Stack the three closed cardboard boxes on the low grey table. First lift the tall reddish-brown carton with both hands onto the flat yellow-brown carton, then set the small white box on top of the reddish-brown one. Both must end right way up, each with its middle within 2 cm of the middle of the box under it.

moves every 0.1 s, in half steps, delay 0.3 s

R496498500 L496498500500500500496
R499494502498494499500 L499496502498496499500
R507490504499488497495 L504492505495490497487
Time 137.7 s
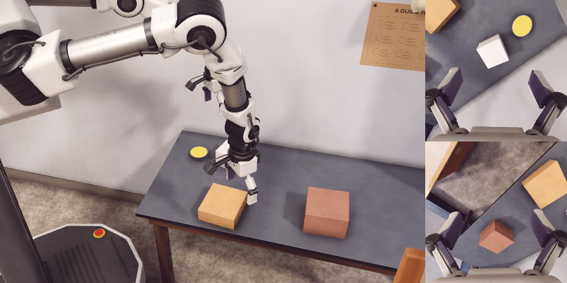C539 R512719466500600500452500587096e488591451 L494725574500600500452500588096e431621567

R521482512497474493500 L513488510488478493500
R534476521495460492493 L522482513482466491488
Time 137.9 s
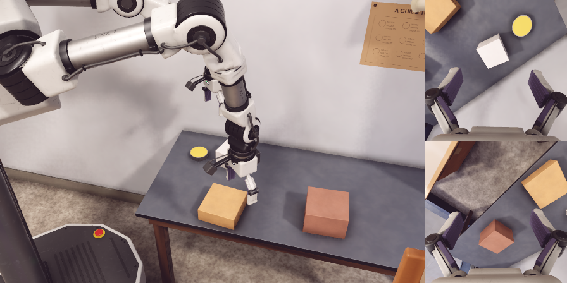C539 R512719466500600500452500587096e488591451 L494725574500600500452500588095e431621567

R545468527493448489500 L528474515476456490500
R551464528491442488497 L534470513472452488486
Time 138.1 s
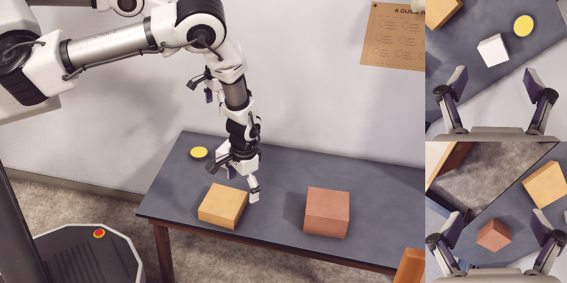C539 R513718467501600500446501584091e488590451 L495724574501600498447503585082e431621568

R552464529491442488500 L537464508470450487500
R551464528490442489496 L536460503468452490485
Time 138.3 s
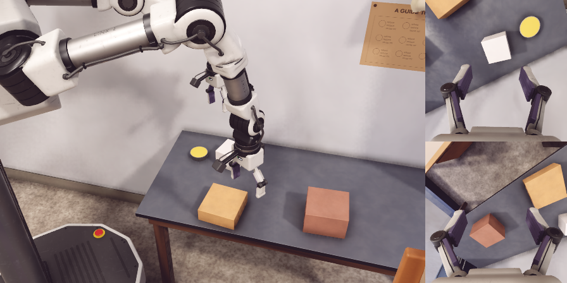C539 R518716469504600498433504575088e488589454 L498722576505599491436510577071e431622571

R554464527488442488500 L536454498466452491500
R554462530486442489496 L535454493465452493484
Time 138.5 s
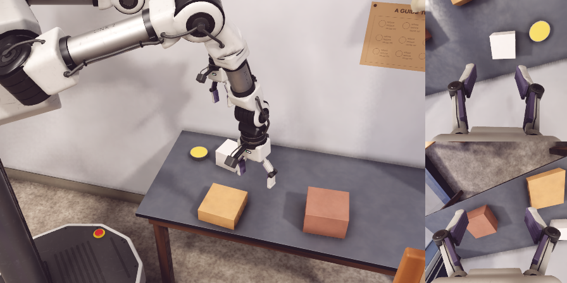C539 R523712472509600496419509558084e487588457 L502719577512598482425520563058e431622574

R554462530484442488500 L532452489464454495500
R554462530484442488496 L531450484463456496485
